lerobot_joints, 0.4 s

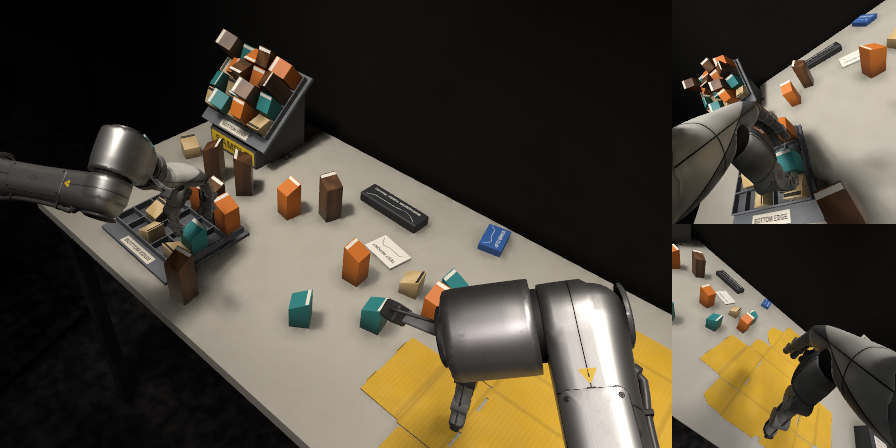R joints 41 95 -21 115 -96 73 -144, 524 -379 264, 0 0 -100, 100 0 0, 104, tips 9 -10 133, 25 112 135, 6 113 135, -11 113 131. L joints 50 58 -51 128 40 -92 78, 614 220 122, 1 0 -100, -99 -11 -1, 52, tips 13 -17 134, 26 -85 136, 7 -85 136, -11 -44 71. Torso joints 652. Base. Camera 97 -459 830, 63 43 -65, 60 -80 5
{"right_j1.pos": 41.0, "right_j2.pos": 95.4, "right_j3.pos": -20.6, "right_j4.pos": 114.6, "right_j5.pos": -96.0, "right_j6.pos": 72.9, "right_j7.pos": -143.8, "right_grip.pos": 100, "right_thumb_x.pos": 8.8, "right_thumb_y.pos": -10.0, "right_thumb_z.pos": 133.1, "right_index_x.pos": 24.9, "right_index_y.pos": 112.3, "right_index_z.pos": 134.9, "right_middle_x.pos": 6.5, "right_middle_y.pos": 112.7, "right_middle_z.pos": 135.3, "right_ring_x.pos": -11.4, "right_ring_y.pos": 113.1, "right_ring_z.pos": 131.3, "left_j1.pos": 50.4, "left_j2.pos": 58.1, "left_j3.pos": -50.9, "left_j4.pos": 128.5, "left_j5.pos": 40.0, "left_j6.pos": -91.6, "left_j7.pos": 77.6, "left_grip.pos": 50, "left_thumb_x.pos": 13.1, "left_thumb_y.pos": -16.9, "left_thumb_z.pos": 133.8, "left_index_x.pos": 25.6, "left_index_y.pos": -84.5, "left_index_z.pos": 135.6, "left_middle_x.pos": 7.2, "left_middle_y.pos": -84.8, "left_middle_z.pos": 135.7, "left_ring_x.pos": -10.8, "left_ring_y.pos": -43.9, "left_ring_z.pos": 71.0, "t1.pos": 652.0, "forward.pos": 0.0, "left.pos": 0.0, "turn_left.pos": 0.0}

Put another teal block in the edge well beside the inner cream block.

{"right_j1.pos": 40.8, "right_j2.pos": 95.7, "right_j3.pos": -20.5, "right_j4.pos": 114.6, "right_j5.pos": -95.8, "right_j6.pos": 72.7, "right_j7.pos": -143.8, "right_grip.pos": 100, "right_thumb_x.pos": 8.8, "right_thumb_y.pos": -9.9, "right_thumb_z.pos": 133.1, "right_index_x.pos": 24.9, "right_index_y.pos": 112.2, "right_index_z.pos": 134.9, "right_middle_x.pos": 6.5, "right_middle_y.pos": 112.7, "right_middle_z.pos": 135.4, "right_ring_x.pos": -11.4, "right_ring_y.pos": 113.0, "right_ring_z.pos": 131.4, "left_j1.pos": 66.3, "left_j2.pos": 41.2, "left_j3.pos": -63.9, "left_j4.pos": 120.9, "left_j5.pos": 41.5, "left_j6.pos": -106.2, "left_j7.pos": 99.9, "left_grip.pos": 50, "left_thumb_x.pos": 13.0, "left_thumb_y.pos": -17.1, "left_thumb_z.pos": 133.8, "left_index_x.pos": 25.7, "left_index_y.pos": -84.8, "left_index_z.pos": 135.3, "left_middle_x.pos": 7.2, "left_middle_y.pos": -84.8, "left_middle_z.pos": 135.2, "left_ring_x.pos": -10.8, "left_ring_y.pos": -43.1, "left_ring_z.pos": 71.1, "t1.pos": 651.4, "forward.pos": 0.0, "left.pos": 0.0, "turn_left.pos": 0.0}
